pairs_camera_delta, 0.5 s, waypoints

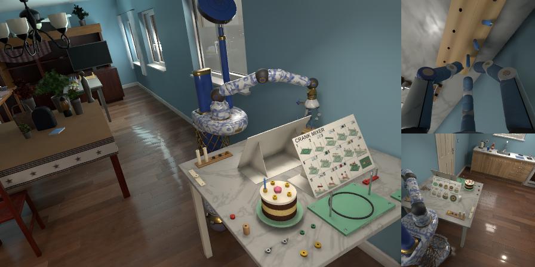R 765 -100 1814, 16 90 41, 90 -30 31, 23, tips 0 -20 147, 17 10 146, -17 9 147. Base. Camera 876, -16 -90 -41

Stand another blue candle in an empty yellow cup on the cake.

position x=+7 y=+37 z=+16 grip=-1 index index_x=+0 index_y=+0 index_z=+0 middle middle_x=+0 middle_y=+0 middle_z=+0 | base forward=+0 left=+0 turn_left=+0.0
